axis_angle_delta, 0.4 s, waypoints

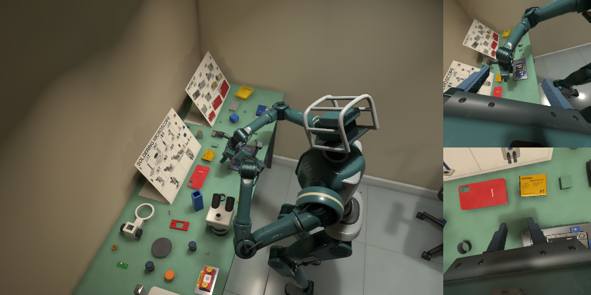R 549 -111 91, 44 3 -90, 7 -100 0, 43. L 366 61 372, 17 -83 -52, -85 15 -51, 110. Base. Camera 161 987 1451, 23 -63 -74, -95 -31 -3

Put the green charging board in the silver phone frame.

right position: 9.5 8.0 5.9; rotation: 0.01 0.86 0.51 14.3; gripper: 4.3
left position: 0.0 0.0 0.0
base: 0.0 0.1 0.0
